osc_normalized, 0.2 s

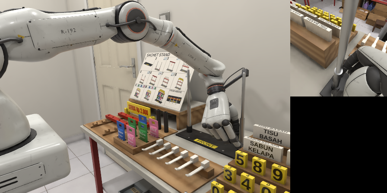R 744 -156 28, 31 -35 -88, -93 -29 -21, 7, tips 17 46 175, 29 84 178, 9 64 89, -14 61 79, -31 59 72. Base. Camera 89 -515 376, 57 79 -22, 80 -60 -7

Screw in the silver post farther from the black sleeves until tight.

[0.000, 0.000, 0.000, 0.000, 0.000, 0.000, 1.00, -0.031, -0.099, 0.036, -0.003, 0.092, 0.044, 0.000, 0.000, 0.000, 0.000, 0.000, 0.000, 0.000, 0.000, 0.000, 0.000, 0.000, 0.000]
